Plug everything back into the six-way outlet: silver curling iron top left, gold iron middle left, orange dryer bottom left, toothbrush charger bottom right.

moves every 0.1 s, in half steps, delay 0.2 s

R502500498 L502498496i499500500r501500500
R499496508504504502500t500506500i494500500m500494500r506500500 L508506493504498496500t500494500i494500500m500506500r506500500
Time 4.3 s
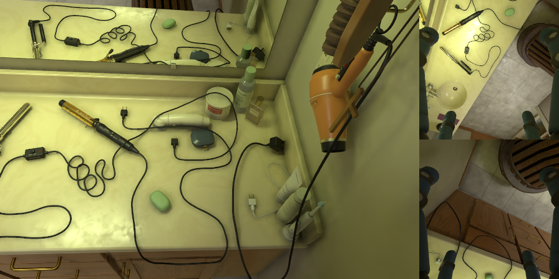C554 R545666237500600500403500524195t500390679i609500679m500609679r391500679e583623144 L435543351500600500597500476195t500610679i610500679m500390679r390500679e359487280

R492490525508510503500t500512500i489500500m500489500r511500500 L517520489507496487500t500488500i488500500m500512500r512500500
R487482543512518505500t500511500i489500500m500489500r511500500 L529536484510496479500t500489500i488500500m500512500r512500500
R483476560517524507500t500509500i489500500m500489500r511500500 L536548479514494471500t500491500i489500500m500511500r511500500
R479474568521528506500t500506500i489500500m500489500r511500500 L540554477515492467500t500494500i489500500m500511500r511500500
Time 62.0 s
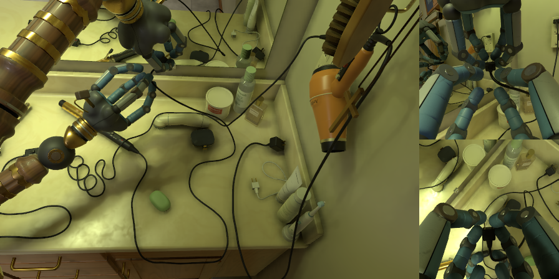C554 R486631409538587533502535406020t500481675i513500672m505520676r477495676e424594290 L471641396567472568542438434032t500526679i526500679m500474679r475500679e346669277

L517492511498502498500
L515490509494502494500t500497500i496500500m500503500r503500500
L515488507491502493500t500497499i495500498m500505498r505500498
L514488503491504491500t500491496i485500493m500514493r514500493
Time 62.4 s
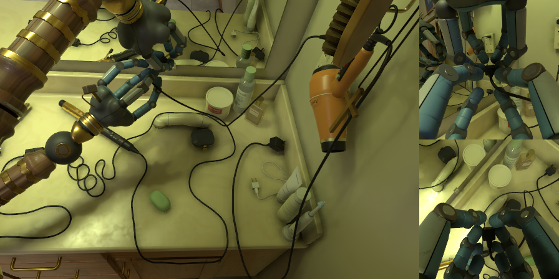C554 R486631409538587533502535406020t500481675i513500672m505520676r477495676e424594290 L475639399567472569541437434032t500526679i526500679m500474679r475500679e351670279

L512488501491504491500t500496500i496500500m500504500r504500500
L508488501493502492500i498500502m500501502r501500502
L510492501t500500503m500498504r498500504
L508494503t500497501i498500501m500502501r502500501
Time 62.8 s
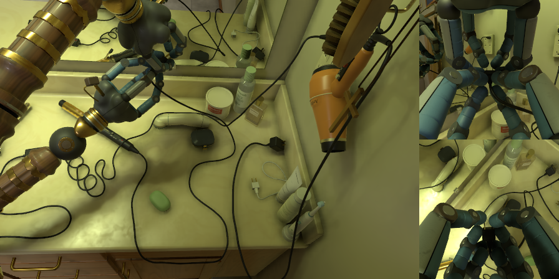C554 R486631409538587533502535406020t500481675i513500672m505520676r477495676e424594290 L477638400567472569535430438017t500519677i517500677m500483676r483500676e356671279

L506496502t500492496i487500494m500512494r512500494
Lt500497500i498500500m500502500r502500500
Lm500500501
Lt500498499i496500498m500504498r505500497
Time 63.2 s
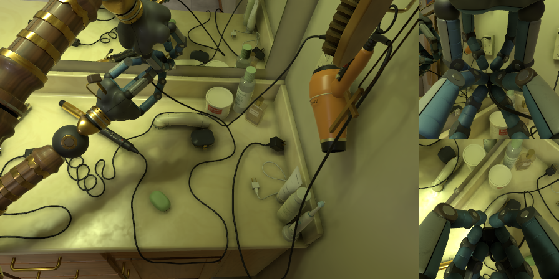C554 R486631409538587533502535406020t500481675i513500672m506520676r477495676e424594290 L479637402567472569534429438011t500515677i514500678m500485678r485500678e359671280

Lt500489493i483500490m500517490r518500490
Lt500481488i472500481m500528481r529500481
hold
Lt500482488i471500480m499531479r531499478
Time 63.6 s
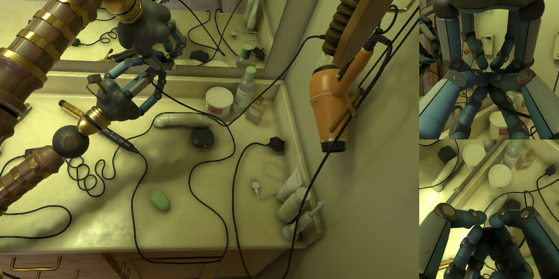C554 R486631409538587533502534406020t500481675i513500672m506520676r477495676e424594290 L479637402567472569534429438009t500513677i512500677m501485678r485501678e359671280

Lt500481487i469501477m500530478r534500475
hold
Li470501478
Lt500483489i473501481m500526482r528499480
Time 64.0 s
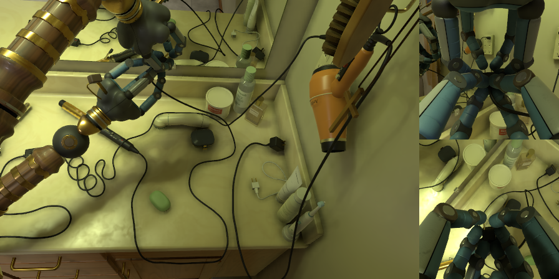C554 R486631409538587533502534406019t500481675i513500672m506519676r476495676e424594290 L479637402567472569534429438003t500511676i511499676m500489676r488501677e359672280

Lt500481487i470501478m500529479r531499477
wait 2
Rm496494496r508504496
Rt500498501i503500501m496496498r506504497
Rt500493503i510500504m496504501r499504500
Rt500488504i518500506m496512503r492504502
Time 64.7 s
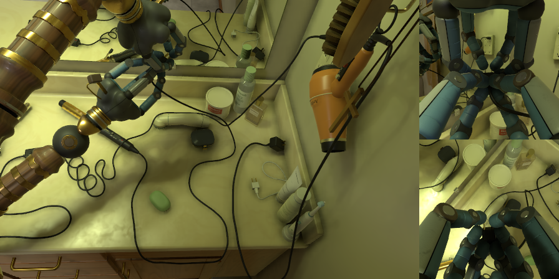C554 R486631409538587533502534406019t500481675i513500672m506519676r476495676e424594290 L479637402567472569534429438003t500511676i511499676m500489676r488501677e359672280

Rt500488503i518500505m496514503r491504502
Rm495513503r491504502
Rm498506501
Rr498501500 Lt500486491i477501485m500522485r523499484
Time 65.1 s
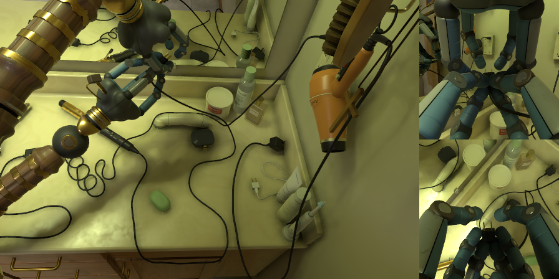C554 R486631409538587533502534406039t500470678i528500677m502528678r470499678e424594290 L478637402567472569534429438003t500511676i511499676m500489676r488501677e359672279

Lt500487492i479501486m500520487r521499486
hold
hold
hold
hold
